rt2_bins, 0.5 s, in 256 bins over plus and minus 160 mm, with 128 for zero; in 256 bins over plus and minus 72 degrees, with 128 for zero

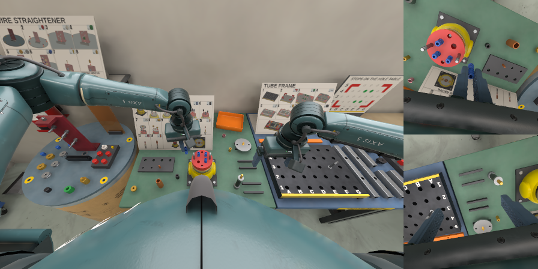R 342 -242 221, 1 0 -100, 1 100 0, 104. L 411 61 215, 1 0 -100, -14 99 0, 11. Base. Head 0 49. Camera 107 0 639, 66 0 -75, 0 -100 0

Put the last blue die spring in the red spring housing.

0 128 128 128 128 128 128 15 119 94 102 127 128 140 255 128 128 128 128 128
